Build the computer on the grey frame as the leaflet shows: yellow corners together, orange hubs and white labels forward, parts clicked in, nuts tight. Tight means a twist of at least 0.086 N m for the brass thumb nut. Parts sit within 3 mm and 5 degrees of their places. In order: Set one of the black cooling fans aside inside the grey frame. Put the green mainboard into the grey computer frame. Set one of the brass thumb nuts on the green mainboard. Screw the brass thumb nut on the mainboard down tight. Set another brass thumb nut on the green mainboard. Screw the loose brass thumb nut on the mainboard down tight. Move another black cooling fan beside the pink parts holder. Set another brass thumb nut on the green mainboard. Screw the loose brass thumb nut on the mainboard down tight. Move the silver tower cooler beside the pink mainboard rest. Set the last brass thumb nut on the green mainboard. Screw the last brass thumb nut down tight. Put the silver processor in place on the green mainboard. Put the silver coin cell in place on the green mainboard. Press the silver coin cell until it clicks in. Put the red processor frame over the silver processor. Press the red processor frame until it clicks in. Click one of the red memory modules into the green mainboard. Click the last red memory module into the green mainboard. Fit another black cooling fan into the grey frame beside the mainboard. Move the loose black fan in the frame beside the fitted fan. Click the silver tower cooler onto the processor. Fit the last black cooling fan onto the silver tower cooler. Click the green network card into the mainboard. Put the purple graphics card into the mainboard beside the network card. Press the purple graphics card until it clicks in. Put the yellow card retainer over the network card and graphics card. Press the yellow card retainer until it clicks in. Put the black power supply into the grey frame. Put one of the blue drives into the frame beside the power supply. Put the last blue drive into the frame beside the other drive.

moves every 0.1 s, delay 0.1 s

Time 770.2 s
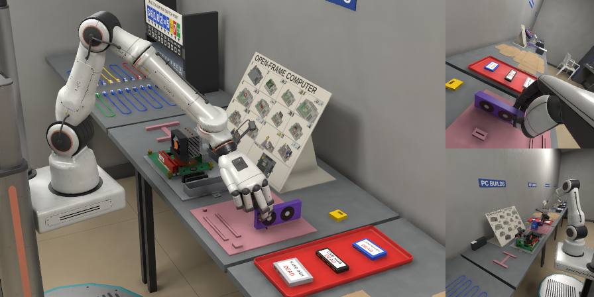C525 R524755689525597506544494411011t522551676i533583678m510583677r486557585l470557577e408636736

R499497500r499501496l500501497
R500486500
R499473500
R495457505r500502498l500501498
R491448512
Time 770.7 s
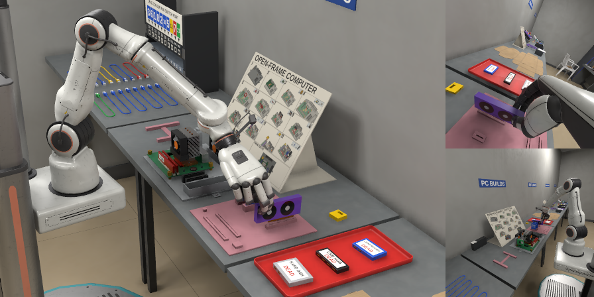C525 R524748689525597505544494411011t522551676i534583678m510583677r486558581l469558573e406635736

R483449525
R474460536501500499500
R468471544
R466479547
R466483548501499500500
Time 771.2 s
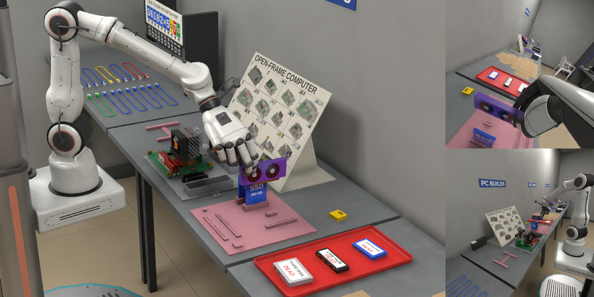C525 R511726706527596505543492410011t522551676i534583678m510583677r486560579l469559572e383630743

R466483549502499499500
R465483549
R465483548
R466484548502499500500
R466485548
